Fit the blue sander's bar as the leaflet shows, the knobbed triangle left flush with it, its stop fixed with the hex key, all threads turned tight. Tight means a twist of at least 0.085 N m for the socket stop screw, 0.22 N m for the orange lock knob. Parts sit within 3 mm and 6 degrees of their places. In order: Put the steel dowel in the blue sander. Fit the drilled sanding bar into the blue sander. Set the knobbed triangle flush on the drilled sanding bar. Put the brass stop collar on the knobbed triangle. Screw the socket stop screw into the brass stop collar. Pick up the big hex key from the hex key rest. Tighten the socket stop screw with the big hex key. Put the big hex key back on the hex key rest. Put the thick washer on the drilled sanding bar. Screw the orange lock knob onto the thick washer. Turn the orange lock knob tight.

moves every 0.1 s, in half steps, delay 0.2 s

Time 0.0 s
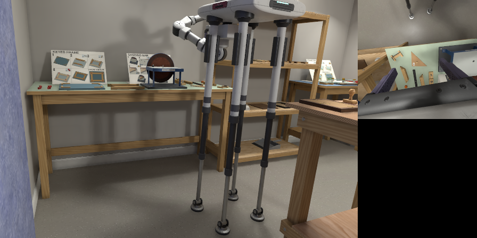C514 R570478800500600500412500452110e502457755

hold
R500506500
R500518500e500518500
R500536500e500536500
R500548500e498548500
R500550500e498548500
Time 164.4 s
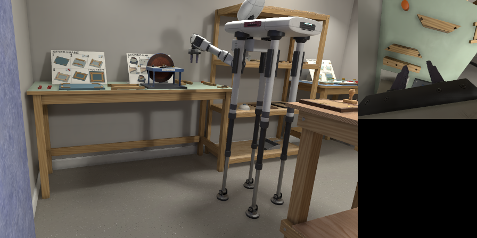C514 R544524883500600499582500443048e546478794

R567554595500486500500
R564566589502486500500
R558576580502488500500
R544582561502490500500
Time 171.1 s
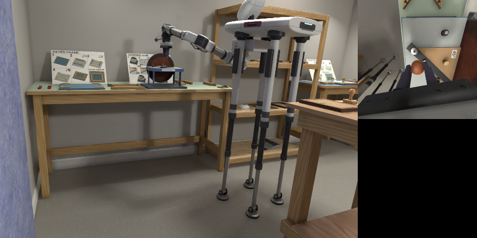C514 R478515786500600500442500581031e543481729

hold
hold
hold
hold
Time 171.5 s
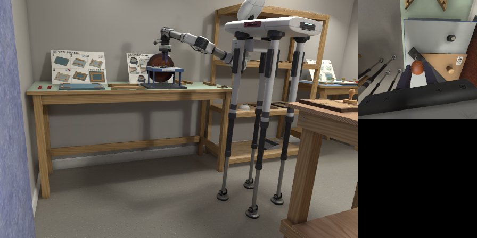C514 R477520784500600500440500580031e543483727

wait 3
R494506497
R489512493
R485516490
R487514491
R492510495
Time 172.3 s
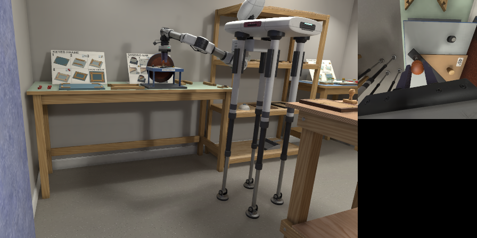C514 R476521784500600500440500580031e542484728

R498508498
R500508500
R500510500
R500510500
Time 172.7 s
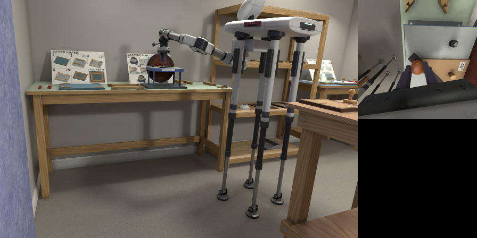C514 R474524782500600500440500580031e542485727

R500510500
R500508500
R500508500
hold
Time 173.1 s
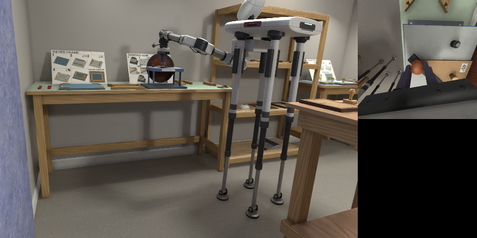C514 R474526782500600500440500580031e542486727

hold
R500502500500544500500
R500502500500588500500
R500502500500606500500
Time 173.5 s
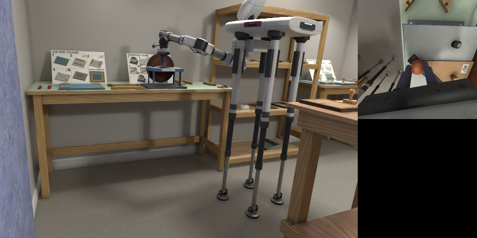C514 R474526782500600500440500580031e542486727

R500502500500608500500
R500502500500608500500
R500502500500608500500
R500502500500608500500
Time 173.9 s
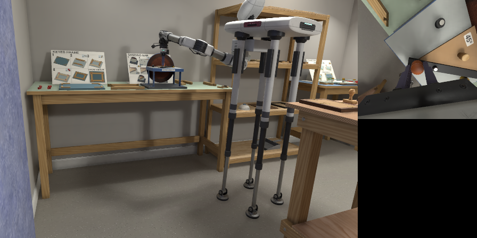C514 R474526782500600500506500600031e541489727

R500502500500608502500
R500502500502608502500
R500502500500608500500
R500502500500608500500e502492500
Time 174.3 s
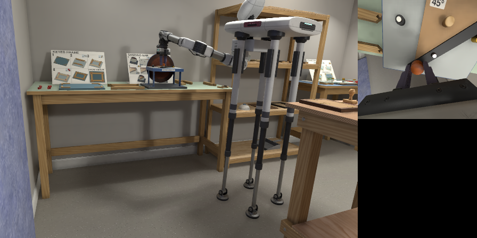C514 R474526782500600500576500566031e540491727

R500502500500608500500
R500502500500608500500
R500502500500608500500
R500502500500606500500
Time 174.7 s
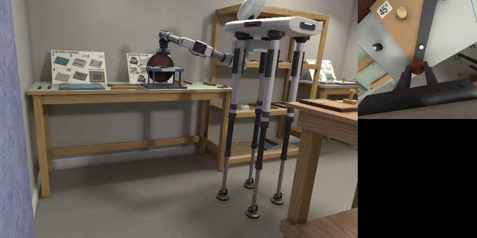C514 R474526782500600500600500492031e540491727

R500502500500606500500e502492500
R500502500500608500500e506486497
R500502500502608502500
R500502500502608500500
